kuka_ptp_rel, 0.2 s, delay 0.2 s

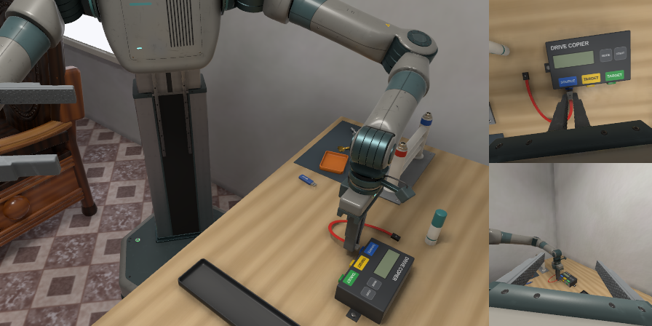R joints 56 30 -17 80 -61 81 -42, 691 -151 462, 4 100 -7, 99 -5 -15, 128. L joints 65 54 -81 97 -107 80 85, 588 361 35, 0 0 -100, 66 -75 0, 13. Torso joints 763. Camera 1172 -12 728, -79 17 -59, 20 98 0

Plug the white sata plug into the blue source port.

L: PTP_REL {A1 0.08, A2 -0.07, A3 0.08, A4 -0.59, A5 0.16, A6 0.00, A7 -0.54}
L: GRIP(0.4)
